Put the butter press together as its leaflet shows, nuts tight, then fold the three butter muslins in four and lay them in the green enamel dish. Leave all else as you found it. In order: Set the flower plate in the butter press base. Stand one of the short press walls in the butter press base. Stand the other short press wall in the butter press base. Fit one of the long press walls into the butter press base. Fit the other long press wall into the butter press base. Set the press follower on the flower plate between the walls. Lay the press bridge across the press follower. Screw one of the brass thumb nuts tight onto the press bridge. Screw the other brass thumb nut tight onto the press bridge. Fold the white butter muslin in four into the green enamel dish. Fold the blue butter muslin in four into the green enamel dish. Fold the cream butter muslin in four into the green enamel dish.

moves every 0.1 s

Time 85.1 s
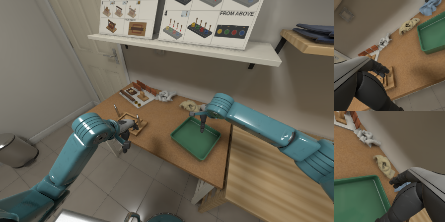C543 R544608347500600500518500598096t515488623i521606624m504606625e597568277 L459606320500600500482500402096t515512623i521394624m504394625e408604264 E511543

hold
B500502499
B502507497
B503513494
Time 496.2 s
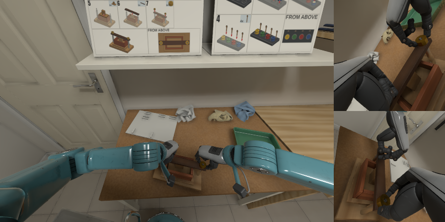C543 R537619298500600500426500567013t515526625i516564625m507544573e621566251 L503621304501600500444501417000t521456580i519463619m506456575e418594287 E511543

R499500500t502495500i499506500 Li499495503
Rt498497500i502505500
Rt490499500i509501500
Rt484504500i515496500
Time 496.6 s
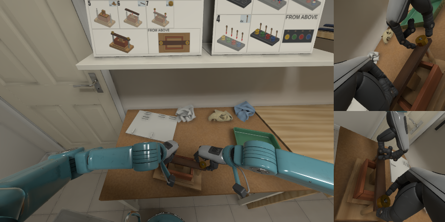C543 R537619298500600500426500567020t513522625i518570625m507544573e621566251 L503621304501600500444501417000t521456580i519463619m506456575e418594287 E511543

Rt483508500i515492500
Rt490509499i509491499
Rt500511500i500490499
Rt508512499i494489497
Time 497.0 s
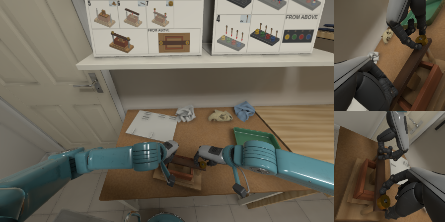C543 R537619298500600500426500567006t498531625i532560625m507544573e621566251 L503621304501600500444501417000t521456580i519463619m506456575e418594287 E511543

Rt510512499i493489497
Rt510506500i495492498
Rt510505500i495493498
Rt511505499i494493497
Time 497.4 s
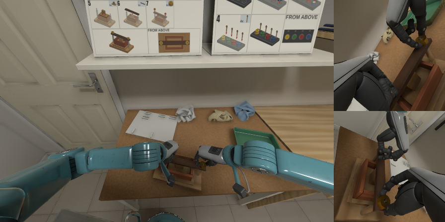C543 R537619298500600500426499567003t502533625i530559625m507544573e621566251 L503621304501600500444501417000t521456580i519463619m506456575e418594287 E511543

Rt511505498i492493496
Rt512506497i492493496
Rt512508497i492492496
Rt511510497i493491497
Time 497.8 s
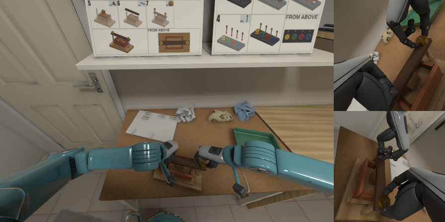C543 R537619298500600500426500567010t509528625i521563625m507544573e621566251 L503621304501600500444501417000t521456580i519463619m506456575e418594287 E511543

Rt510511497
hold
Rt503497500i498504500
Rt502495500i499506500
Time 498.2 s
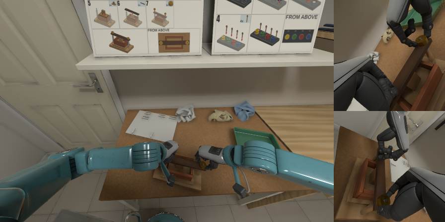C543 R537619298500600500426500567013t516526625i515564625m507544573e621566251 L503621304501600500444501417000t521456580i519463619m506456575e418594287 E511543

Rt500495500i500506500 Li498495503
Rt493497500i506503500
Rt486502500i513498500
Rt482507500i516494500 Li498494503
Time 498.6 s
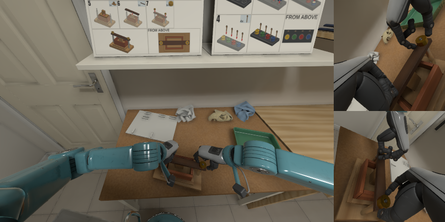C543 R537619298500600500426499567019t510522625i521569625m507544573e621566251 L503621304501600500444501417000t521456580i519463619m506456575e418594288 E511543

Rt487509500i512492500
Rt496510499i504491499 Li498493503
Rt506512499i497489498
Rt510512499i493488497 Li498493503
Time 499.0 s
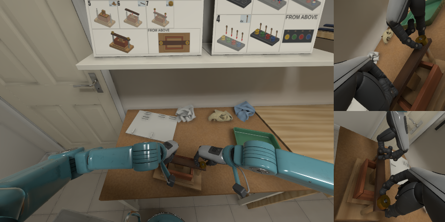C543 R537619298500600500426500567003t500534625i531559624m507544573e621566251 L503621304501600500444501417000t521456580i519463619m506456575e418594288 E511543

Rt510506500i494492498
hold
Rt510505499i494493497
Rt511506499i493494497
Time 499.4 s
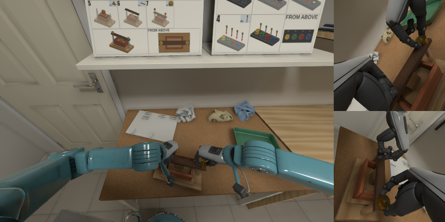C543 R537619298500600500426499567003t502533625i529559625m507544573e621566251 L503621304501600500444501417000t521456580i519463619m506456575e418594287 E511543

Rt512506498i493494497
Rt513507498i493493497 Li498494503
Rt512508497i493492497
Rt512510497i494491497 Li498495503
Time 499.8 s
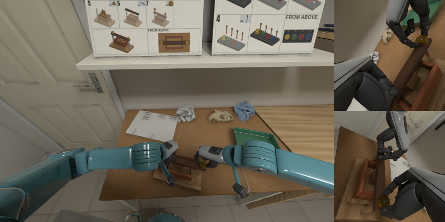C543 R537619298500600501426499567010t510528625i520563625m507544573e621566251 L503621304501600500444501417000t521456580i519463619m506456575e418594287 E511543

hold
Rt505498500i497503500
Rt503495500i498506500
Rt503495500i499506500
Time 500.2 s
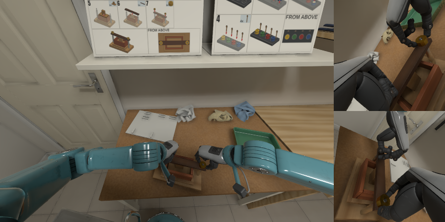C543 R537619298500600500426499567015t515525625i515566625m507544573e621566251 L503621304501600500444501417000t521456580i519463619m506456575e418594287 E511543

Rt497497500i503504500
Rt489500500i511500500
Rt483505500i516495500
Rt484508500i515492500
